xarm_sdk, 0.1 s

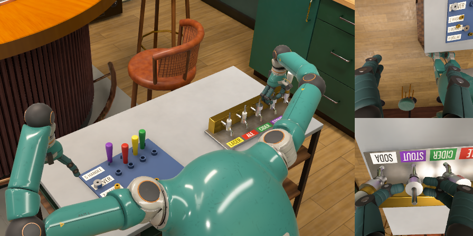R 517 -614 88, 0 0 -100, -13 99 0, 34, tips 0 -27 130, 12 25 131, -12 25 131. L 276 421 307, -1 -1 -100, 0 -100 1, 126, tips 0 75 145, 12 -74 147, -12 -74 147. Base. Camera -745 634 1335, 67 -41 -62, -50 -87 4
right.set_servo_cartesian([517.2, -613.9, 87.7, -179.9, 0.0, -172.7])
right.set_gripper_position(232)
right.move_thumb(0.0, -26.5, 129.7)
right.move_index(11.5, 25.1, 131.0)
right.move_middle(-11.5, 24.8, 130.5)
left.set_servo_cartesian([276.2, 421.2, 307.3, 179.6, 0.3, 0.1])
left.set_gripper_position(850)
left.move_thumb(0.0, 75.1, 145.4)
left.move_index(11.5, -74.1, 146.5)
left.move_middle(-11.5, -74.1, 146.5)
base.move(0.0, 0.0, 0.0)

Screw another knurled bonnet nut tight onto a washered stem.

right.set_servo_cartesian([517.2, -613.9, 87.7, -179.9, 0.0, -146.2])
right.set_gripper_position(193)
right.move_thumb(0.0, -21.5, 129.7)
right.move_index(11.5, 20.1, 131.0)
right.move_middle(-11.5, 20.8, 130.5)
base.move(-0.1, 0.1, 0.0)
